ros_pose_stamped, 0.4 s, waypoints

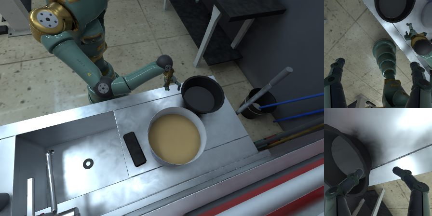R 493 -16 919, 34 9 -93, -90 -25 -36, 39, tips 0 -25 97, 0 25 97. L 467 156 1270, 0 0 -100, 0 -100 0, 83, tips 0 50 96, 0 -49 97. Camera 578 -457 1558, -12 45 -89, 90 43 9
right_pose: {position: {x: 0.4932, y: -0.0158, z: 0.9188}, orientation: {x: -0.784, y: 0.594, z: -0.110, w: 0.143}}
right_gripper: {position: 0.0393}
right_thumb: {thumb_x: 0.0000, thumb_y: -0.0254, thumb_z: 0.0966}
right_index: {index_x: 0.0000, index_y: 0.0247, index_z: 0.0970}
left_pose: {position: {x: 0.4671, y: 0.1558, z: 1.2699}, orientation: {x: -1.000, y: 0.000, z: 0.001, w: 0.000}}
left_gripper: {position: 0.0832}
left_thumb: {thumb_x: 0.0000, thumb_y: 0.0497, thumb_z: 0.0964}
left_index: {index_x: 0.0000, index_y: -0.0493, index_z: 0.0967}

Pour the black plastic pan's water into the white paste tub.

right_pose: {position: {x: 0.5241, y: 0.0261, z: 0.9168}, orientation: {x: -0.805, y: 0.560, z: -0.113, w: 0.156}}
right_gripper: {position: 0.0399}
right_thumb: {thumb_x: 0.0000, thumb_y: -0.0256, thumb_z: 0.0966}
right_index: {index_x: 0.0000, index_y: 0.0255, index_z: 0.0969}
left_pose: {position: {x: 0.4673, y: 0.1567, z: 1.2698}, orientation: {x: -1.000, y: 0.000, z: 0.001, w: 0.000}}
